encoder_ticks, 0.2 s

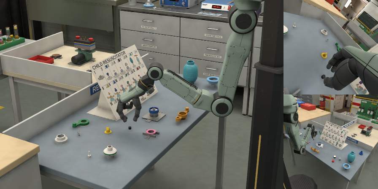R joints -37 4 119 0 -86 0, 464 314 59, 0 0 -100, 80 61 0, 28, tips 20 31 149, 31 78 150, 8 78 150, -14 49 80. Torso joints 562. Base. Camera -915 1670 994, 64 -67 -39, -73 -68 -2
1628,2094,3406,2051,1065,2046,28,20,31,149,31,78,150,8,78,150,-14,49,80,562,0,0,2048

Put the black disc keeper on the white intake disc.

1627,2093,3406,2051,1067,2046,23,20,34,148,31,77,150,8,76,149,-14,49,78,562,0,0,2048
